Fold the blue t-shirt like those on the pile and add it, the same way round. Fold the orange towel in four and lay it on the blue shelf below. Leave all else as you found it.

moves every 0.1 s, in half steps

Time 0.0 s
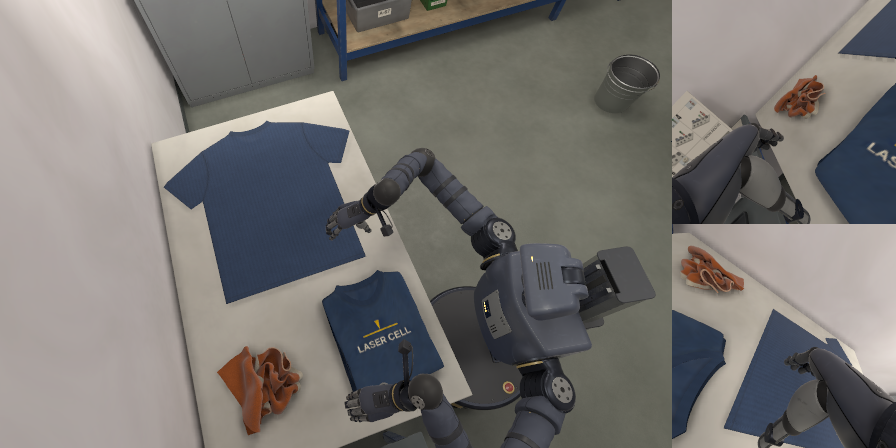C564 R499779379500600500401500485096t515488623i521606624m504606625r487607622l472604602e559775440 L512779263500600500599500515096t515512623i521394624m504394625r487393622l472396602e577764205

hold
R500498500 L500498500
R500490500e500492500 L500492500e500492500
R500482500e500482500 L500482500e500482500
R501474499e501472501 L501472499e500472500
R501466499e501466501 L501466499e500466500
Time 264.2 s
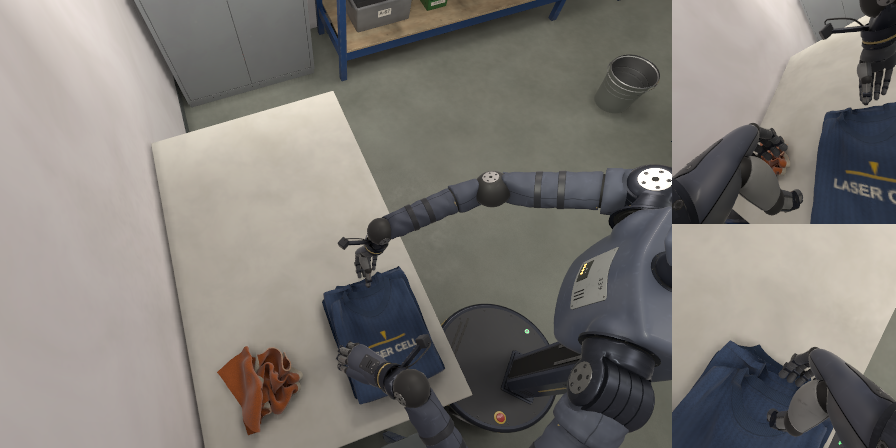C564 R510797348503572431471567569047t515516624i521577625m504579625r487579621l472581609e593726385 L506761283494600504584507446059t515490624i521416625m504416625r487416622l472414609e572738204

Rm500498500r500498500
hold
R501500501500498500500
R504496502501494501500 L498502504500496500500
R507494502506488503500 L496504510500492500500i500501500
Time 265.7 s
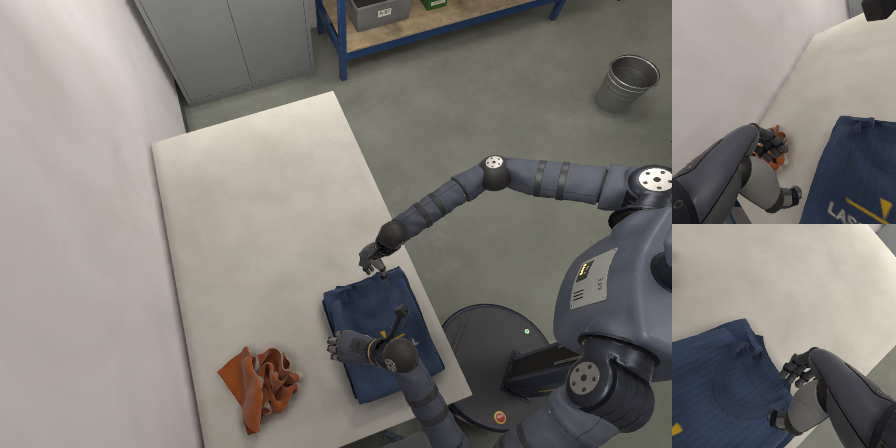C564 R520792350524587457432546557045t515517625i521577625m504577625r488577622l472580609e595722395 L499768294496600502595505470050t515485624i521420625m504419625r487419622l472416609e566748220

R516496499511474506500 L491514522499486499500t500501500
R511498500510480504500e501488510 L492510518500490500500m500501500r500501500l500501500
R510498499507482504500 L493512515500490500500
R511498500507482504500 L494512514500490500500t500499500
R511498500507482504500 L494510514500490500500m500501500
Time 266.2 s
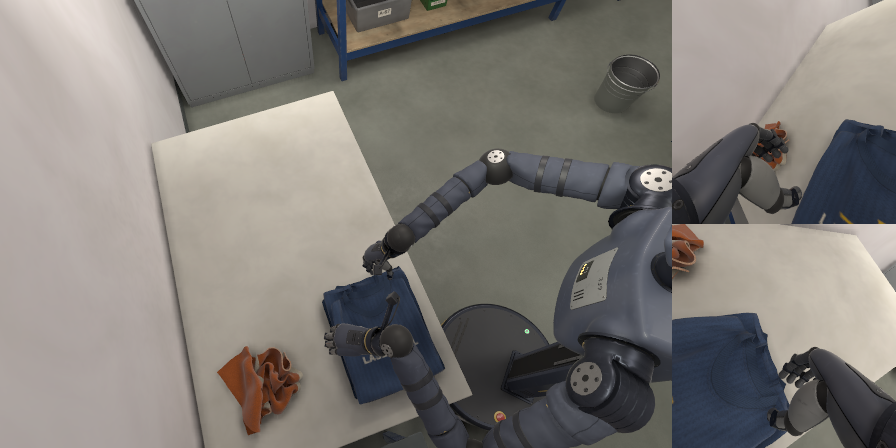C564 R523792351526592470420538546045t515517625i521577625m504577625r488577622l472580609e596720398 L497771298496600501598504480051t515486624i521420625m504420625r487419622l472418609e564752228

R511498500507482504500t500501500l500499500 L494512517499490499500r500501500l500501500
R513498499508482506500m500499500 L495512518499490499500i500501500m500501500
R513500499507482507500 L492512518500490500500r500501500
R513502499506480506500 L492514518500488500500t500495500i500503500m500501500
R514502498507480507500t500501500r500499500 L494514520500488500500t499500500i500500501r500501500l500501500
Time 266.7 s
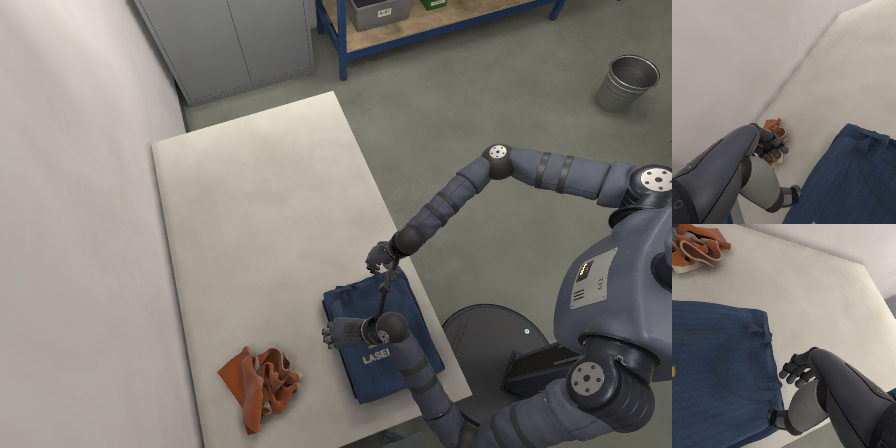C564 R526792351525595481411530533044t515517625i521577625m504576625r488577622l472579609e597719402 L495775303497600500600503491047t515483624i521422625m504421625r487420622l472419609e563754236

R514500498507480507500i500499500 L492514521500488500500t500496500i500502500m500502500
R514502498507480507500l500499500 L492516524501488499500t500499500i500501500m500501500r500501500l500501500
R517504498507480507500m500499500 L492516524500488497500t500501500m500501500r500501500
R517504495507480507500e508494514 L491516525499490499500t500501500m500501500r500502500l500501500
R516502496507482507500e505492511 L492518527500490500500r500501500
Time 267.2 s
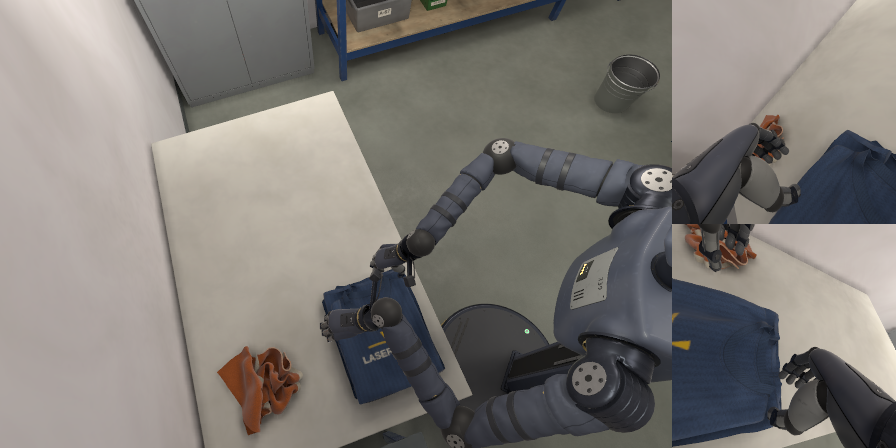C564 R530793350521598492404522517042t515518625i521576625m504575625r488576622l472578609e599719405 L493780310498600500600502501045t515483624i521423626m504423625r487422622l472420609e561756245

R517502498507482507500t500501500r500499500e507494513 L491518525500488500500i500501500r500501500l500501500
R516504496504480507500i500499500e508496514 L491518525500488500500t500499500m500501500
R516506496504482507500 L491518525500488500500r500501500l500501500
R516506496504482507500 L491518525500490500500l500501500
R517506495505480509500t500501500l500499500 L491520525500490500500i500501500r500502500l500502500
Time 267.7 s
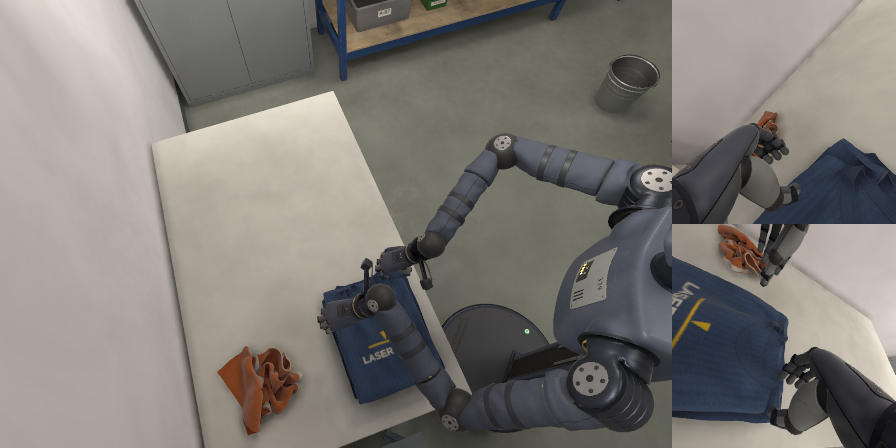C564 R534794350514599500401514501041t516519625i521575625m504575625r488576622l472578609e601718409 L490785317499600500599501512044t515483624i521424626m504424625r487423622l472421609e561758254

R520508495507476510500t499500500m500499500 L491528531501486499500t500495500i500503500m500501500
R524512494508474512500 L488532536501482499500t500498500i500502500m500502500
R523514495507474510500 L489534535500484500500t500496500i500503500
R517512495504476510500 L491534528499486499500t500501500i500499500
R511512497504480510500 L492532518500488500500i500499500
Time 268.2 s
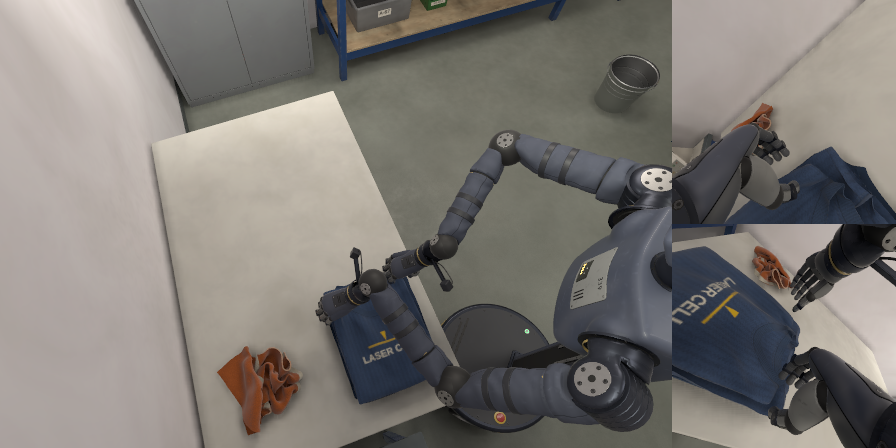C564 R539797348503600508403504478041t515519625i521575625m504574625r488576622l472577609e605719412 L487794325500600500596500526038t515480624i521426626m504426625r487425622l472423609e560757267

R507514496504484507500 L496528510500490500500
R504514496501488504500 L500526506500492500500
R504516499500492503500 L498524504
R503516500500496503500 L498524504500498500500e500498503
R503516500501496501500 L500520503500498500500
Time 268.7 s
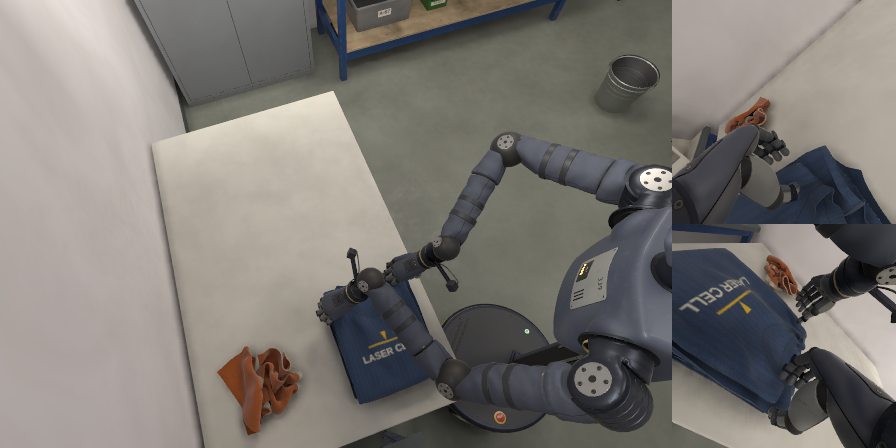C564 R540802348498600510405501470041t515519625i521575625m504574625r488576622l472577609e607722413 L487801327500600500595500531040t515481624i521426626m504426625r487425622l472423609e561757271

R500516500 L499518501
R500516500499498501500e500504497 L500518503500498500500
R501514499499498501500 L500516500
R503514500 L500514500
R501514499500498500500 L501512501500498500500
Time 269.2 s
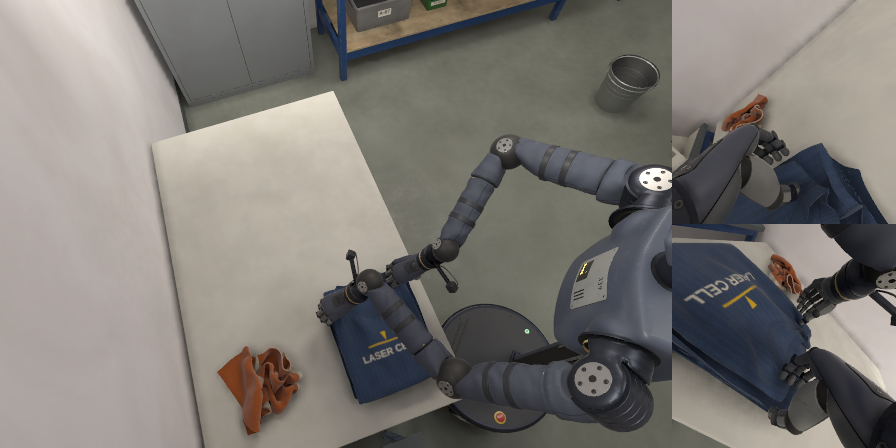C564 R541806348497600510405501468041t515519625i521575625m504574625r488576622l472577609e607723412 L487805327500600500595500533040t515481624i521426626m504426625r487425622l472423609e562757272

R500510500 L501510501
R500504500500498503500 L500506500
R500502500 L500502500
R500500500500500500500
hold
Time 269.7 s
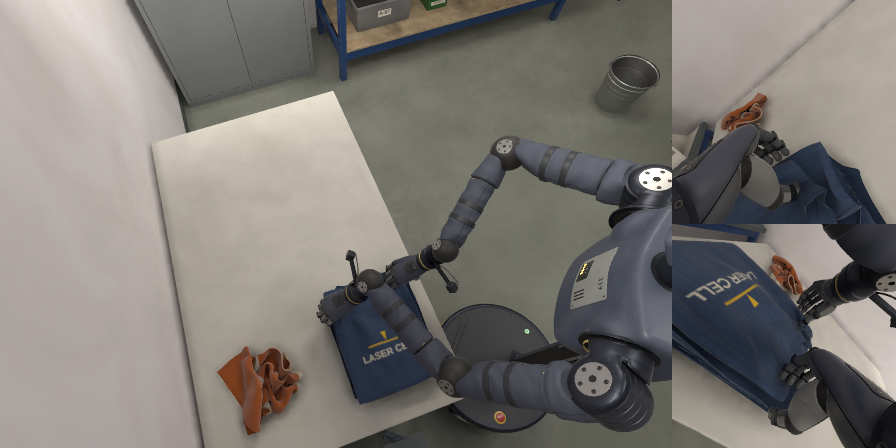C564 R540807348496599509406500467041t515519625i521575625m504574625r488576622l472577609e607725412 L487806327501600500594500533040t515481624i521426626m504426625r487425622l472423609e562758273

hold
hold
hold
L503498500
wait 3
Rt500503500i500499500r500494500l500494500 Lt500498500i500502500r500503500l500503500
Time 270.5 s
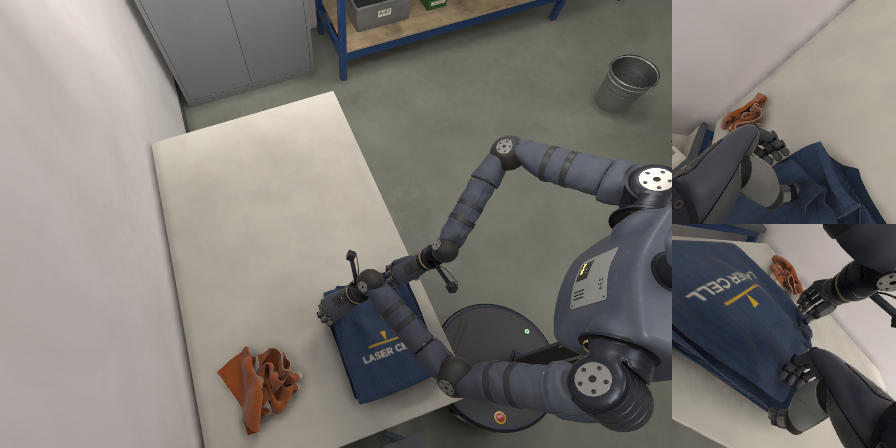C564 R540807348496599510406500467040t515519625i521575625m504574625r488575622l472577609e607724412 L487806327501600500594500533040t515481624i521426626m504426625r487425622l472423609e562758272

R499502499t501509498i500495499m500498499 Lt500492499i500505499m500502500r500504500l500505500
Rt500502500i500499500m500499500r500495500 L501502501t500497500i500502500m500501500r500504500
Rt501511498i499494499m500496499l501498500 Lt501489498i500506499m500504499r500505500l500505500
R500502500t502522494i499488498m500493499r500498500 L500502500t500499500i500502500m500503500r500503500l500502500
R499502499t504534486i499481495m500489497r500498500l500498500 L500502500t500494499i500504500m500502500r500504500l500504500
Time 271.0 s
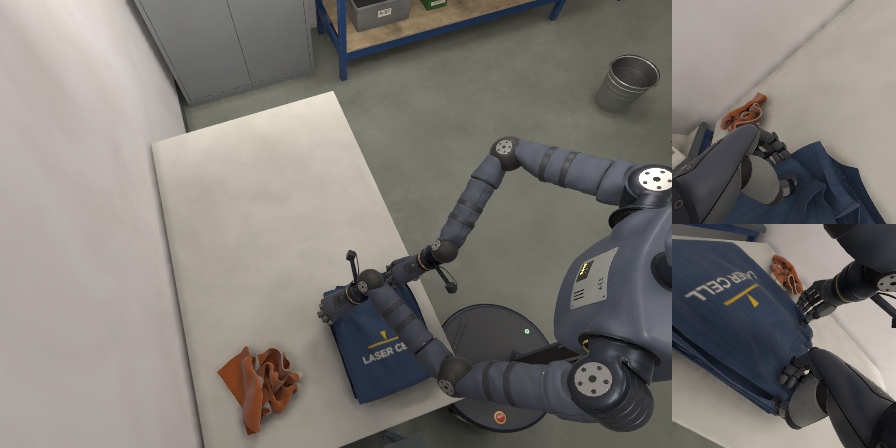C564 R540807348496599510406500467011t517539620i520564624m504568624r488568622l473571609e607725411 L487807327501600500594499533026t516472624i521432625m504430625r487431622l472429609e562758273

Rt503527488i500484495m500490498r500496500l500496500 Lt501482495i500509498m500505499r500503500
Rt501512495i500490497m500493499r500495500l500494500 Lt503469488i499517495m500509497r500503500l500503500
Rt501507498i500491498r500495500l500495500 Lt503472488i499516495m500510497r500503500l500503500
Rt500505499m500497500r500496500l500496500 Lt502484493r500504500l501504500
Rt500504500i500491498m500497500r500496500l500496500 Lt502487495i500511497m500504500r500504500l501504500
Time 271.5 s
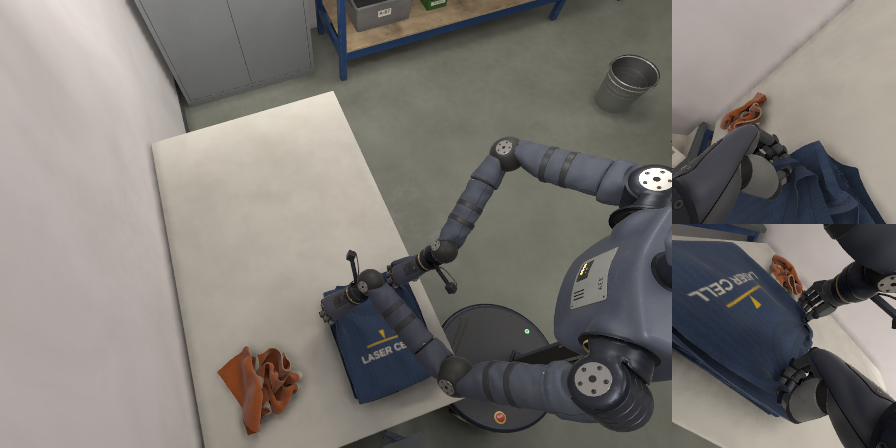C564 R540807348496599509406500467000t517547618i521562624m504561624r488562622l472563609e607725411 L487807327501600500594499533001t516455620i520440624m504438623r487437622l472435609e562758273

Rt500503500r500496500 Lt502488495m500504500r500504500l500504500
Rt500505498i499490497m500496499l500497500 Lt502487494i500512496m500505499r500504500l500504500
Rt500505498r500497500l500497500 Lt501487495m500505499r500504500l500504500
Rt500508497i499489497m500496499 Lt502484493i500513496m501506499
Rt501514493i500486495m500495498 Lt502482491i499515495m501506498
Rt502518491i500484494m500493498 Lt502479489i499518494m501508497r500502500l500501500
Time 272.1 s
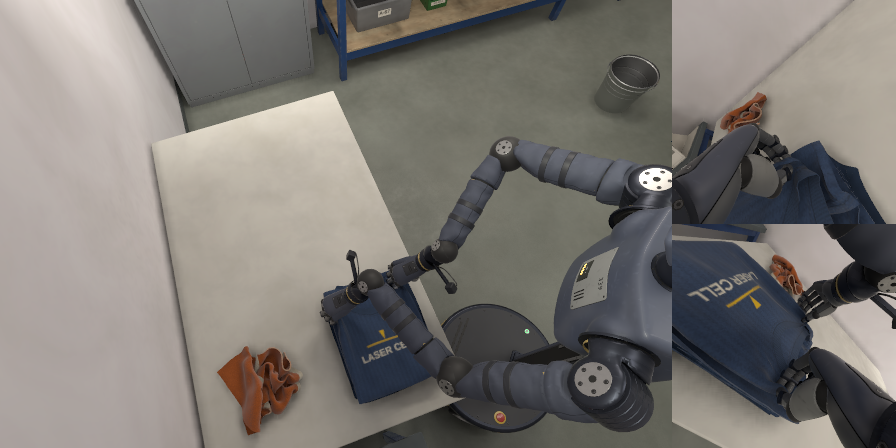C564 R540807348496599509406500467000t517547620i521561625m504559624r488557622l472559609e607725411 L487807327501600500594499533001t517455621i520440625m504440624r487442622l473441609e562758273

Rt503521489i500482493m500492497r500499500l500499500 Lt503476488i499519493m500508497l500502500
Rt503521488i499481492 Lt503475487m500509497
Rt502522488i498480492m501492497r500498500l500498500 Lt503474486i499520492r500502499l500502500
Li499521491m500510496r500503499l500502500
Ri499479492m501492497 Li500522491
Rt503522487r500499500l500499500 Lt504474485
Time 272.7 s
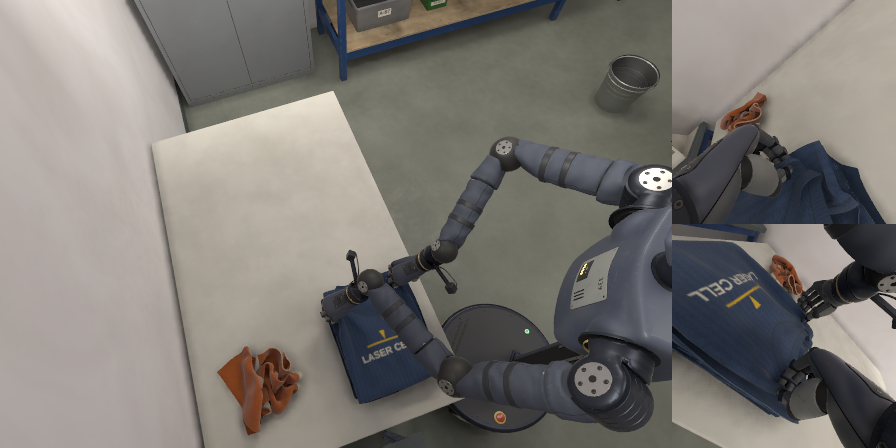C564 R540807348496599509406500467000t517548620i520561625m504557624r488555622l472556609e607725411 L487807327501600500594499533000t517455621i521440626m503441625r487446621l472444610e562758273

Rt503523487i500478491m500491496r500499500l500499500
Rr500498500l500499500 Lt502473485m501510496l500501500
R501496501i499478491 L500496500r500501500
R503490503l500499500 L499490501
R501484504 L496484501t502472485
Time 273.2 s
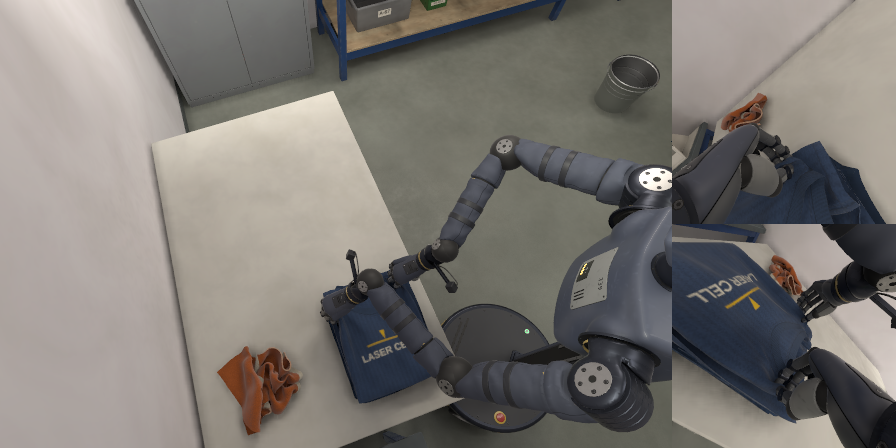C564 R540806348496599509406500467000t517548620i524559625m504556624r488553622l472555609e607724412 L487806327501600500594499533000t518456621i523440626m504441625r487446622l472445610e562758273

R501480504t502523487 L496480501r500501500
R501480504 L496480501
R503482503 L496482501i496523491m501511495l500501500
R503486503m501491496 L499486501t502472484r500501500
R501490501 L499488501i498523490r500502500
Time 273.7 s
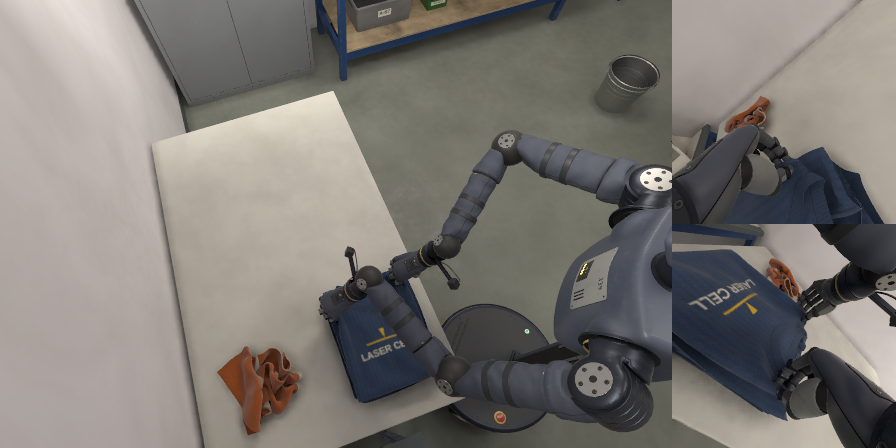C564 R540801349496599510406500467000t517548620i525559626m504556624r488553622l472555609e608721414 L486801328501600500594499533000t516456622i519440626m504442625r487447622l472446610e561757273

Li500524490m501511495
Rl500499500 Lt504471484l500501500
Rt502523486
Rr500499500
Ri495479491
R501498501
R500494503 L499494501
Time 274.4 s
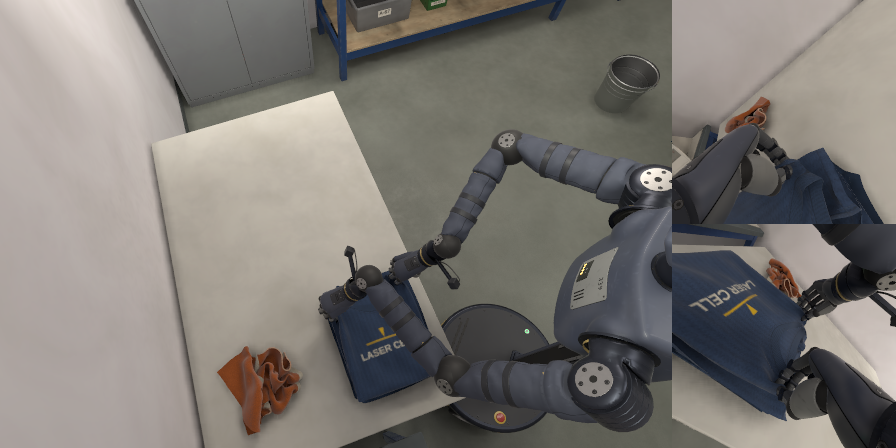C564 R540801349496599509406500467000t516549620i522560626m504556624r488552622l472554609e608721414 L486800328501600500594499533000t515456622i517440626m504442625r487448622l472447610e561756273

R498490504i498478491 L498490504
R497486506 L498486507
R498484507 L498484507
R497484508t502524487 L497482508
R497486508i491482492e497482506 L497486508
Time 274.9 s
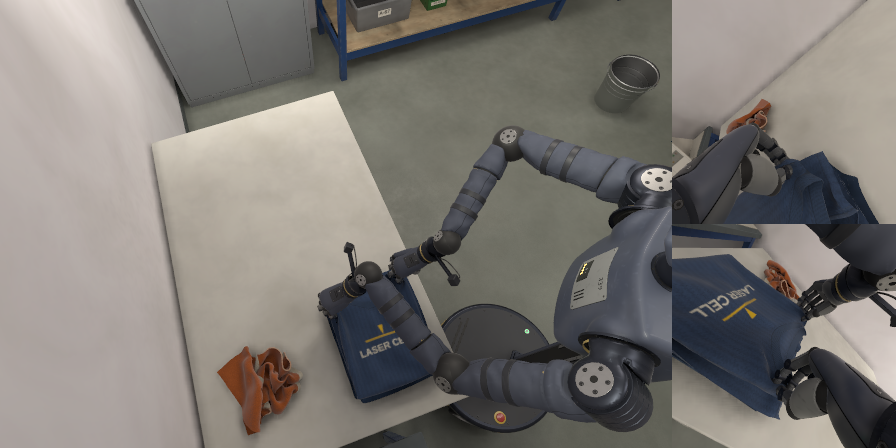C564 R540797350496599509406500467000t517549620i529557625m504556624r488552622l472554609e608719415 L485797330501600500594499533000t515456622i517440626m504442625r487448622l472447610e560755275

R497490511 L497492511
R497496511t503524486i493479491m501490496r500499500l501499500 L497496511
R495500513i498477490 L495498513
R495502515i499476490 L495500515
R495502515 L494502517
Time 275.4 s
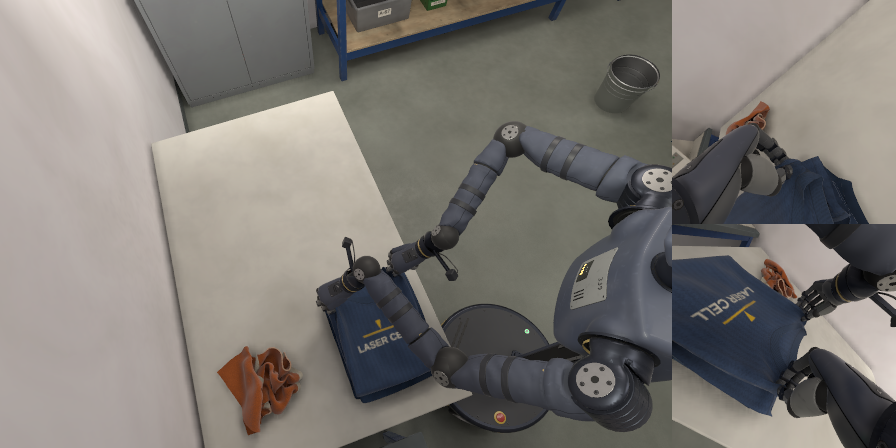C564 R538796354496599509406500467000t515550620i519560626m504556625r488551622l473553609e608716417 L484796333501600500594499533000t515456622i517440626m504442625r487448622l472447610e559754278

R497504514 L495504515
R497506511m501489495 L495506513
R497506508 L497506511
R497508508 L496508510
R500512508 L496512507
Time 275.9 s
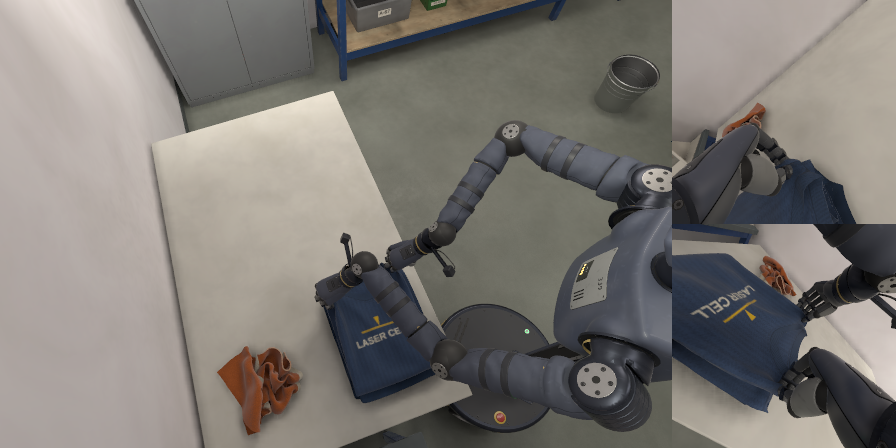C564 R537798357496599510406500467000t514550620i517561626m503556625r488551622l473553609e609716417 L483797337501600500594499533000t515456622i517440626m504442625r487448622l472447610e558752282

R500512506 L497514506
R500512503 L498514504
R500512503 L498512504
R500510503 L499510501
R501506501 L499506501
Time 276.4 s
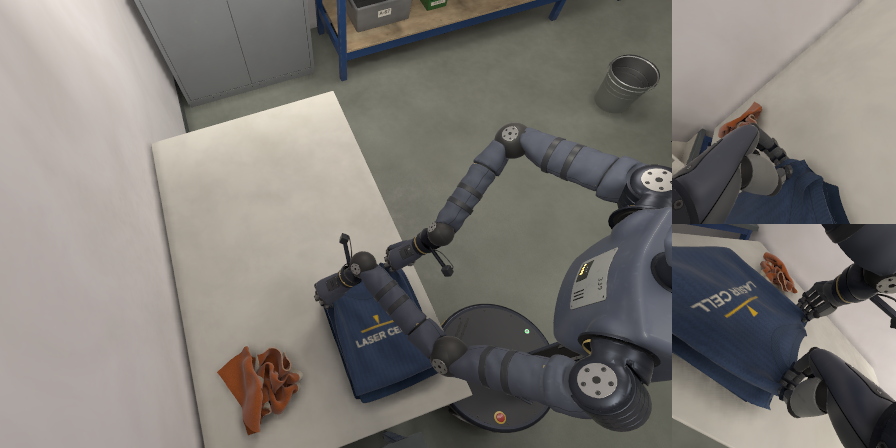C564 R537801358496599509406500467000t514550620i517561626m503556625r488551622l473553609e609718417 L482801338501600500594499533000t515456622i517440626m504442625r487448622l472447610e558751284

hold
hold
hold
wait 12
R500504500 L500506500
R500510500 L500512500
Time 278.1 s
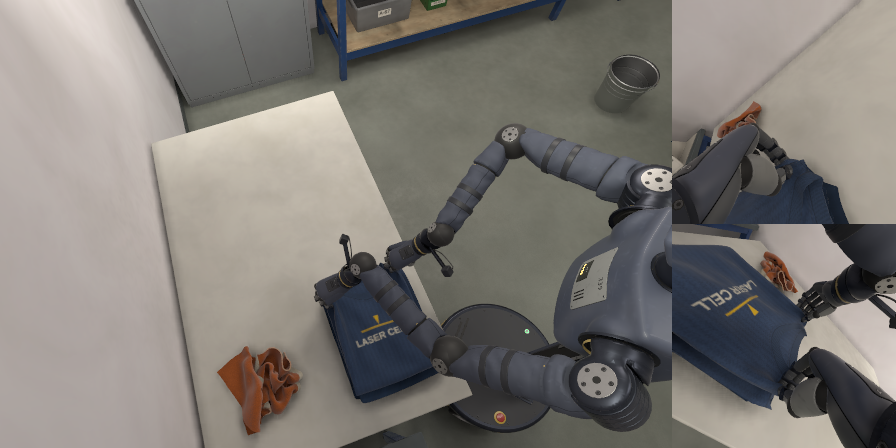C564 R537802358496599510406500467000t514550620i517561626m503556625r488551622l473553609e609719417 L482802338501600500594499533000t515456622i517440626m504442625r487448622l472447610e558751284

R501512501 L500514500
R503510500 L499512499
R503508500 L499508499
R500506500 L500506500t504473486i503522491
Rt504516492i503479492m501491496r500501500l499501500 Lt503480491i503518493m500508497
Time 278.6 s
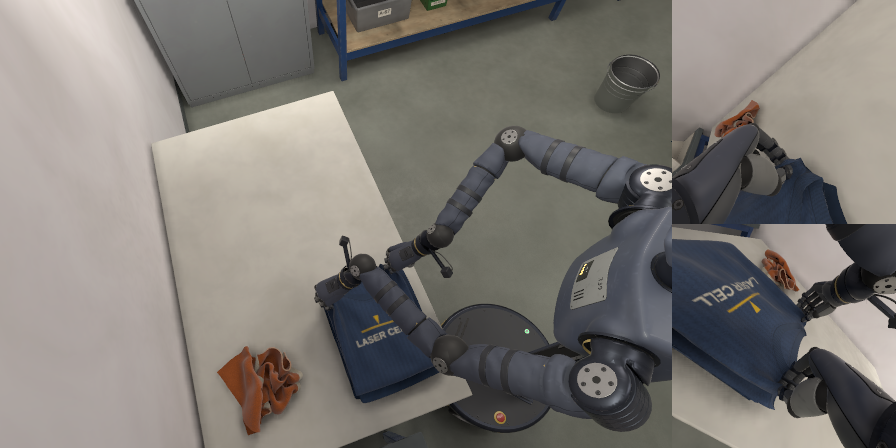C564 R537805358496599509406500467000t515550620i517561627m503556625r488551622l473553609e610721416 L482805338501600500594499533000t515456622i516440626m504442625r487448622l472447610e559752284

Rt502499500i503489496m501498498r500505500l499505500 L499500499t502484493i503516494m500507497
R503500500t500487504i502496499m501502500r500508500l499507500 Lt501490496i503513496m500505498r500499500l500498500
Rt499485504i500498499m501503500r500508500l500506500 Lt499501500i502505498m500501499r500495500l500495500
Rt499482503i501503499m501507501r500508500l501508500 Lt499511502i502498499m500496500r501489500l500489500
Rt499490501m500505500 Lt498512501i501496499r501492499l500492500
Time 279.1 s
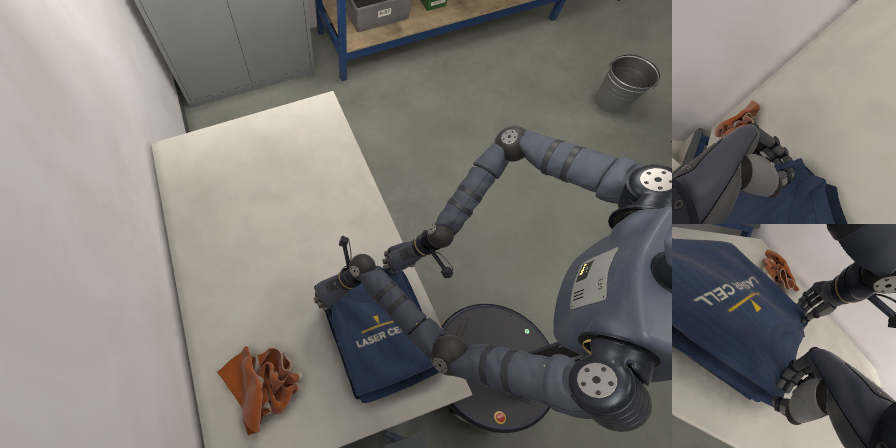C564 R538805358496599510406500467015t515531625i521561625m504561625r488562621l472563609e610721417 L482805337501600500594499533007t516463624i521441625m504440625r487440622l472439610e559751284

Rt500497500i500503500 Lt499511501m500496500r500494500l500494500
Rl500501500 Lt500505500r500498500
L500500500t500501500
Rt500497500i500503500m500503500r500503500l500504500 Lt500503500i500497500m500497500r500496500l500496500
Rt500497500
Rt500497500i500504500m500503500r500503500 Lt500504500i500496500m500496500r500495500l500495500
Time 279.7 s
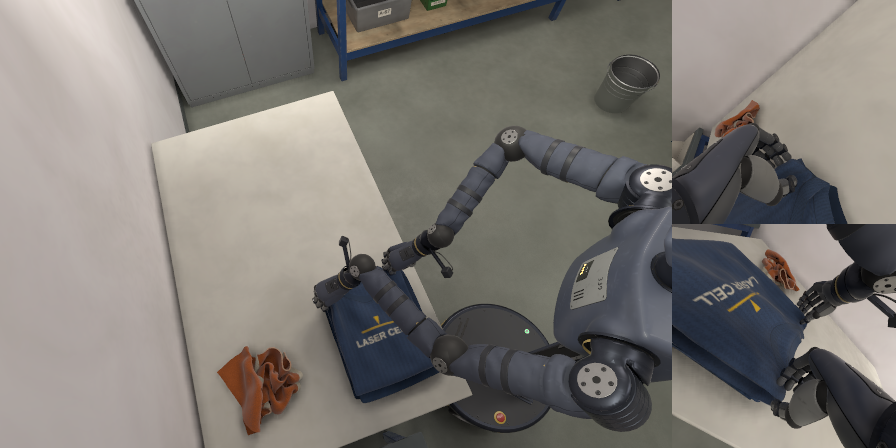C564 R538805358496599510406500467021t515528625i521565625m504565625r488565622l473568609e610721417 L482805337501600500594500533022t515472624i521435625m504435625r488434622l472432610e559751284

R500498500t500497500i500504500m500504500r500504500l500503500 L500498500t500503500i500496500m500496500
R500494500t500497500l500503500 L500494500t500504500i500496500m500496500r500496500l500496500
R500486500t500496500i500504500m500504500r500504500l500504500 L500486500i500496500m500497500r500497500
R500480500501498499500 L501478499500498500500t500504500i500496500m500496500r500496500l500496500
R500472500t500496500i500504500m500504500r500504500l500504500e494472506 L500470497t500503500
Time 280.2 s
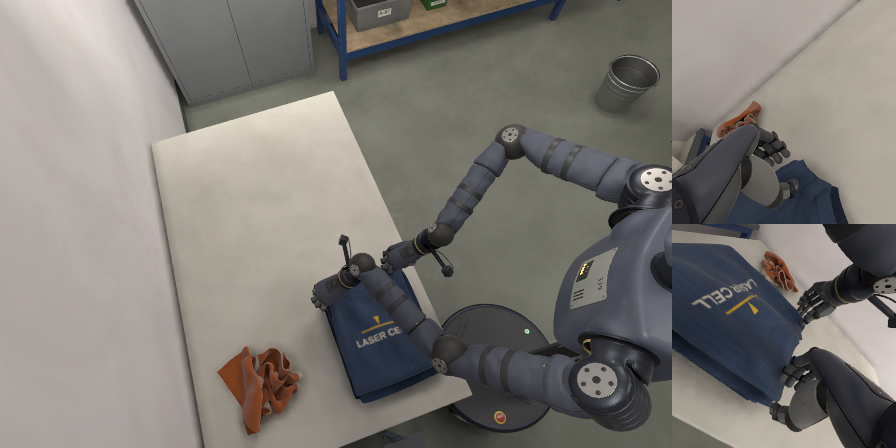C564 R538802358497599510406500466031t515524625i521570625m504570625r488571622l473573609e610719417 L482802338501600500594499534033t515477624i521429625m504429625r488429622l472427610e558751284

R503468500e496472507 L500466497t500504500i500497500m500496500r500497500l500496500
R500466500t500496500i500503500m500503500r500503500l500503500e500476508 L501464499
R501466499499502501500i500503500m500503500r500503500l500503500e503484509 L503466497500502500500t500503500i500497500m500497500r500497500l500497500
R503466503497504503500t500497500e505482511 L504468493500504503500
R507470507497506503500t500497500i500502500m500502500r500502500l500503500e511486514 L509470489498506504500t500502500i500498500m500498500r500498500l500498500e496506473
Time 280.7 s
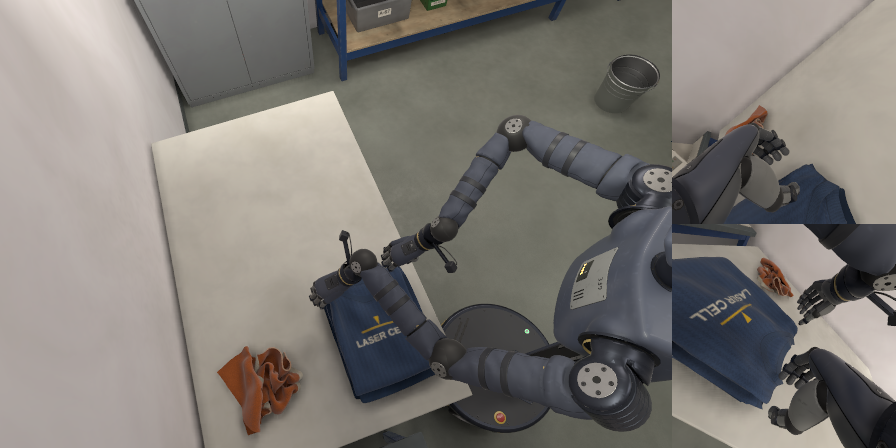C564 R538793358496600509406499467041t515519625i521575625m504575625r488576622l473578609e610713420 L482793336499600500595500533042t515481624i521425625m504424625r487424622l472422610e557751282

R510470513497506503500l500502500 L515468481498506504500
R514468517496508504500t500498500i500502500m500502500r500502500l500502500 L519468476498508504500t501502500i500498500m500498500r500498500l500498499
R519468523496510504500 L523470469498510504500
R522468526496510504500t500498500i500502500m500502500r500502500l500502500 L526468464498510507500t500502500i500498500r500498500l500498500
R525468529497512506500l500501500 L529468461498512507500
